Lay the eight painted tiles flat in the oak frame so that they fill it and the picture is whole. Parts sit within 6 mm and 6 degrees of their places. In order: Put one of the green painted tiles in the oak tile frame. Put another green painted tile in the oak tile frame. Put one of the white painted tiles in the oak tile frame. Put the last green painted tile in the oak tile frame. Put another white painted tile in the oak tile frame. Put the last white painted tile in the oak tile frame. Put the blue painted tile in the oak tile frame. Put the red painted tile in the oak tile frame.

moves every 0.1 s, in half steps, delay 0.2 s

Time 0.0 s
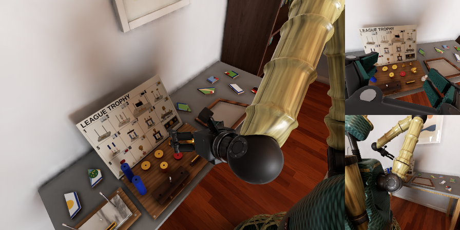C547 R504605329458560568591520537112e595523378

R503502500
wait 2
Re483496502
hold
Re478488503
R501504498e476486502
Re472480501
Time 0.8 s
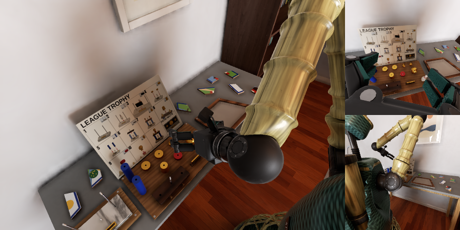C547 R505605329459560568591520537112e594521378

Re470482502
Re470478502
Re469476501
Re466474501
Re463474502
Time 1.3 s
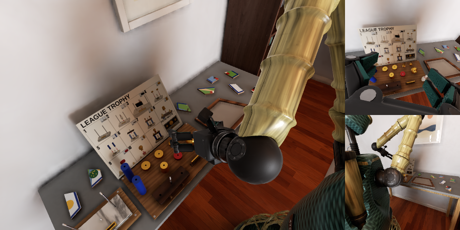C547 R504605329459560568591520537112e589516378

Re462474501
Re460474499
Re460474499
R501502498e460474499
Re460476499
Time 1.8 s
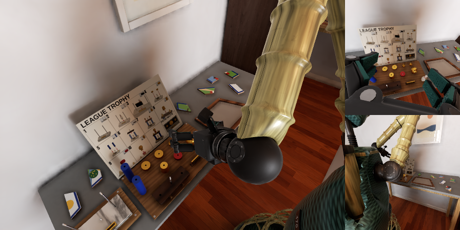C547 R505605329459560568591520537112e580505376

Re460478499
Re462478501
Re460478499
Re458478498
Re458480498
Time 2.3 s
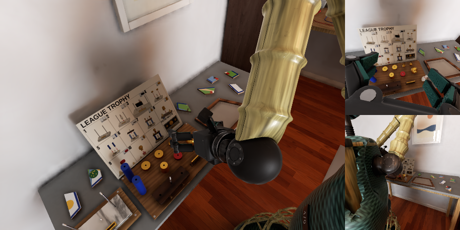C547 R505606329459560568591520537112e571497374

Re460482499
Re463484499
Re466488501
R502500497e470490502
Re476492502
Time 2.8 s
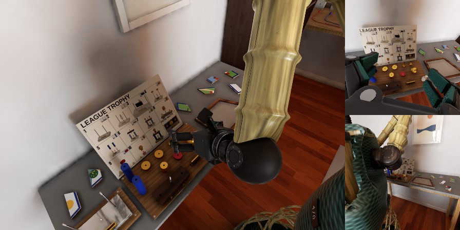C547 R505606329459560568591520537112e562491372

Re480496502
Re484498505
R503498500
Re492502507
hold
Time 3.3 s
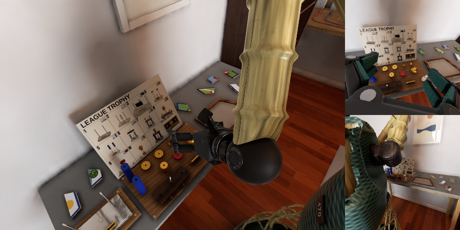C547 R505606329459560568591520537112e559488371

R501500498
hold
hold
hold
R501504508
R500512523497498500500
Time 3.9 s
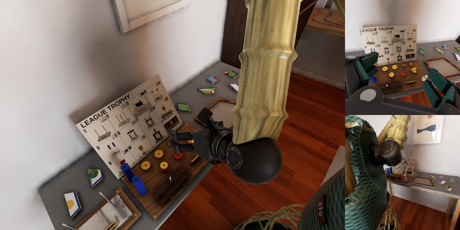C547 R505605329459560568591520537112e558488371

R500524546490494497500
R503532565483490492500e554536603
R504538579477484490500e583536612
R506538583477482490500
R507538586479480488500
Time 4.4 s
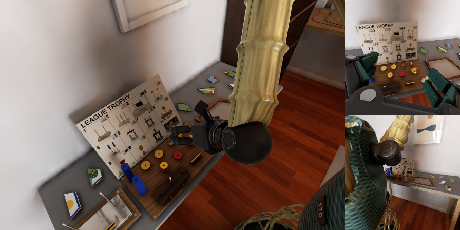C547 R504610338458566562590520540112e565492384

R507540592481480488495
R510542599486480489500
R512542603489480489492
R513542601494478488500
R513542601499480489497
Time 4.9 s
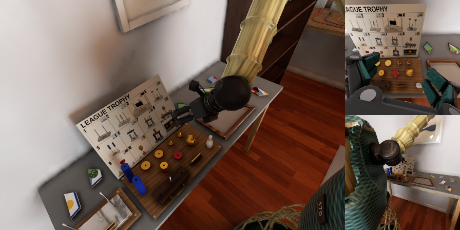C547 R505622365457581540583518553105e600510419

R510544604504480488500
R511544607509480489497
R509546606510480490500
R509548606510480490500
R505550605513478490497
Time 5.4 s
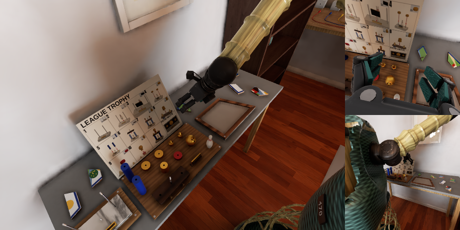C547 R508634393459585532572509569097e621523429

R502554602513478490496
R495558598512476491500
R489560593509474495500
R481566584505472496500
R471568574503470500500
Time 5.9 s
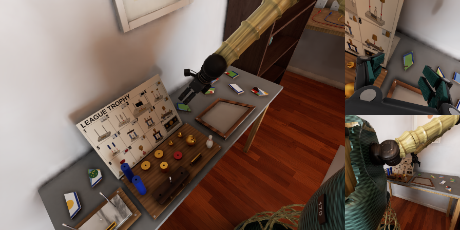C547 R507649421459586531555496583093e626531433

R463570555498470503500
R461566533492474504500
R467558517493480502500
R474546505495488504500
R484530498498494503500
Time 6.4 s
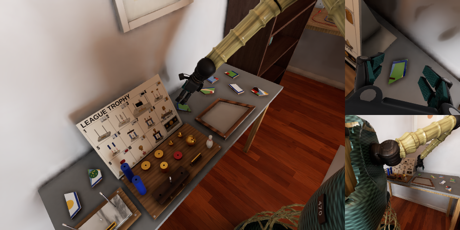C547 R500666436453586519534498594093e618535435

R492516497
R496506495
R499502494
hold
hold
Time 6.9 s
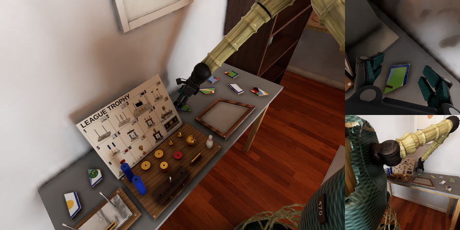C547 R496674438450586514528500596093e612540436

hold
hold
hold
R504500495
hold
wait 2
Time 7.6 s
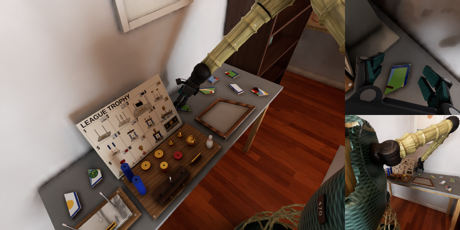C547 R496674437450586514528500596093e613540436

R501508498500500500495
R504518498500500500482
R506526499
R507530498500500500496
R504526498
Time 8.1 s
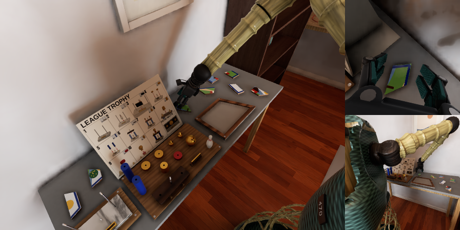C547 R496676437450586514528500596075e612543437

R502522497
R501516498
R501510498
R501506498
R502502497500500500477
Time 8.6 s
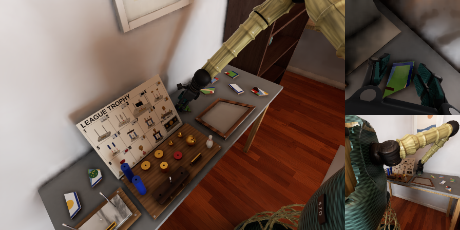C547 R497682437451586514528500596071e612547438

hold
hold
R501500498
hold
R501492498
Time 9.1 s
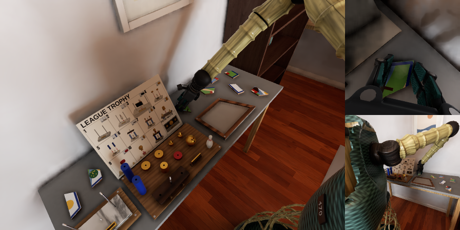C547 R497683437451586514528500596056e612547438

R508480496500498500500
R523466493501486498490
R540460491501474498500
R541466489500468500500
R533480490500468500500
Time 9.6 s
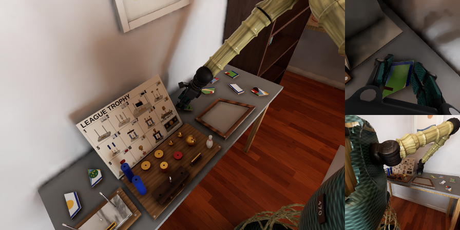C547 R501677436449586509518500598056e614539436

R526488492501468498500
R528490494501464498500
R536488490501454498500e357420420
R543486487501442498500e377444430
R550490488500434497500e402470447
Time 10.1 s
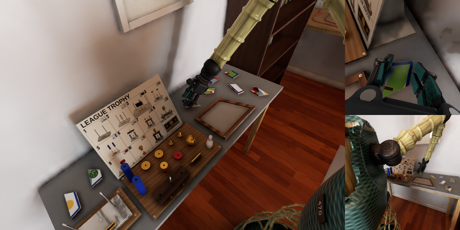C547 R508673435448585495489500599056e601520425

R551494489500430497500
R550496488500432497500
R548494487500430497500
R547496488501430498500
R547496488501430498500
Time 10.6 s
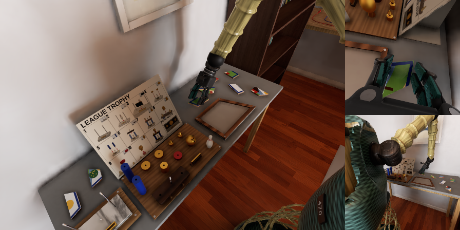C547 R522669432463586464430500571056e582511413

R549498490500430497500
R549498490500430497500
R546500490501430498500
R546500490501430498500
R545500491501430498500
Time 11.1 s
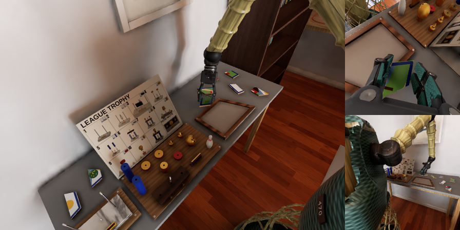C547 R535668430492586449401500515056e575512410

R545500491501430498500
R546502490500428497500
R546502490500430497500
R545502491500430500500
R545502491500428500500
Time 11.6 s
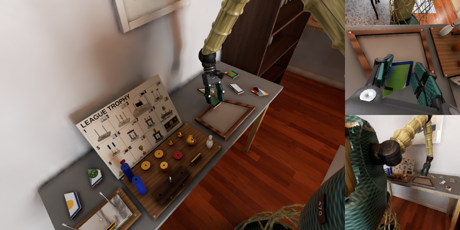C547 R546668428524586454412500453056e568511406

R545504491501428498500
R543504493503430500500
R543504493503432500500
R545504491501430498500
R542506492501430498500
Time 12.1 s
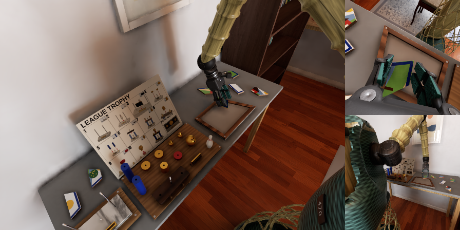C547 R557668427545586475452500412056e562508399

R542506492500430500500
R542506492500432500500
R542508492502432501500
R542510492502432501500
R540512491500434500500
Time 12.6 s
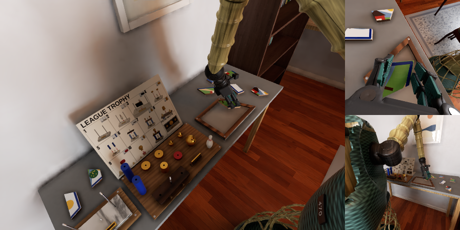C547 R569669426550586510519500402056e549504383

R536514490500440500500
R535514491500448500500
R530516490500460500500
R525518491500470500500
R518518493501482498500
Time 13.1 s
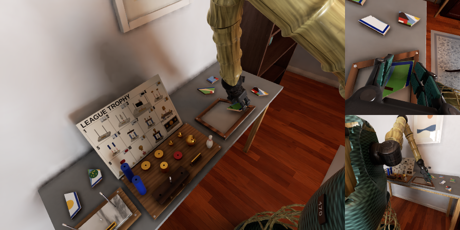C547 R578672424540586531562500422056e530511364

R511514496
R507510498
hold
hold
hold
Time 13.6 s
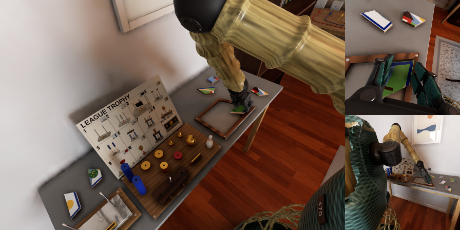C547 R581675424537586536570500429056e514527349

R501502498
R502504504
R502508507500502500500
R502508507
R502510501502502501500
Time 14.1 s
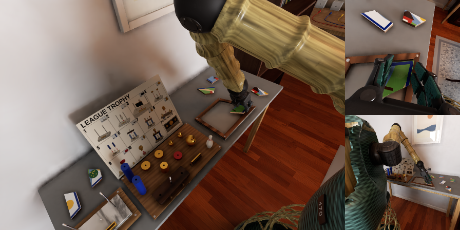C547 R581676425537586536570500429056e515527351

R501510498
R501508498
R503508500
hold
R501504498
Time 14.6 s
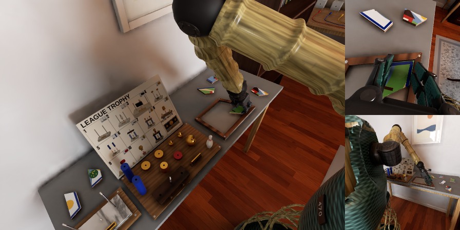C547 R580678425537585536569500428056e514529351

R502502497
hold
hold
hold
hold
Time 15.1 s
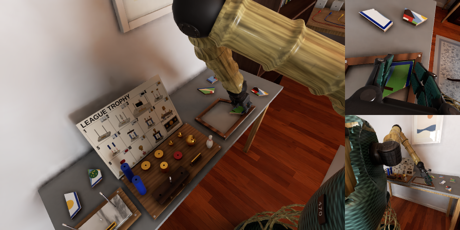C547 R581678425537585536569500428056e513530351

hold
R508500499
R513500500
hold
R504502501500500500510
R503500500500500500508
hold
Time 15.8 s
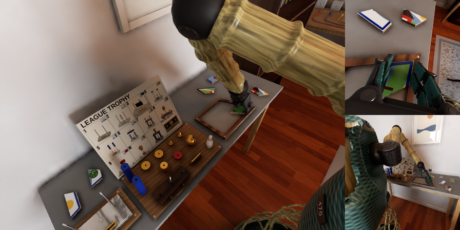C547 R582678425537586536569500428056e513531351

hold
hold
R502492501
R503480510499498502500
R503472535498490509500
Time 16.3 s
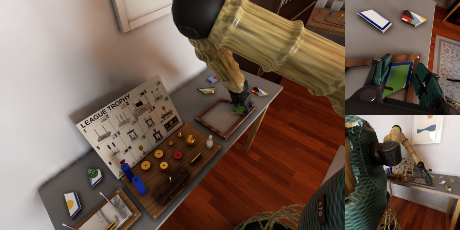C547 R582678425537586536569500428064e513531351

R505470562495480516503
R503474581493468522500
R503480591496458525507
R505488598500450520500
R503490601503446512506
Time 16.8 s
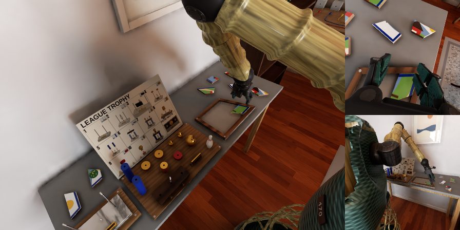C547 R582670440519591537581507442070e518527361

R504494606505444504500
R505500608507444498506
R505504608507446491500
R504504606507446485505
R504506606506446482500
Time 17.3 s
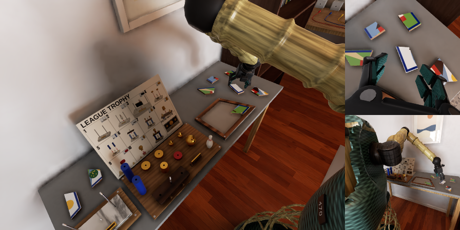C547 R583668468495591542598512487084e521542378

R505508605503448482500
R504512602499448484503
R504514596496450489500
R504514584494456495500
R503516571493462499500
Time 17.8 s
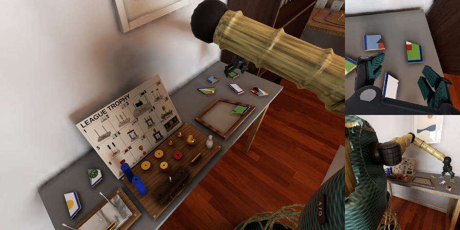C547 R584670497489592538594497535093e528556394

R503516555493472502500
R502516540495480504500
R501514521
R501510508500498503500
hold
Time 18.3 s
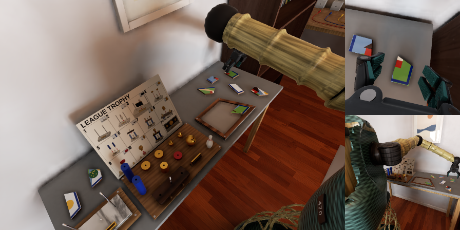C547 R584674512481594527581500559093e538561406

hold
hold
R501508498500500500495
R503514500500502500482
R504520501500504500500
